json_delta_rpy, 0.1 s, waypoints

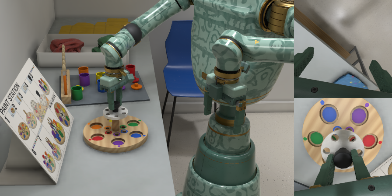R 494 -96 133, 0 0 -100, 92 39 0, 32. L 410 370 272, 1 0 -100, 0 100 0, 110. Base. Camera 1136 1109 843, -49 -75 -45, -84 54 1

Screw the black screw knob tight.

{"right": {"position": {"x": -1.2, "y": 0.2, "z": 1.8}, "rotation": {"roll": 0.1, "pitch": -0.1, "yaw": 0.2}, "grip": 0.39}, "left": {"position": {"x": -0.5, "y": -0.3, "z": -0.5}, "rotation": {"roll": 0.1, "pitch": 0.5, "yaw": 0.0}}, "base": {"forward": 0.3, "left": -0.1, "turn_left": 0.1}}
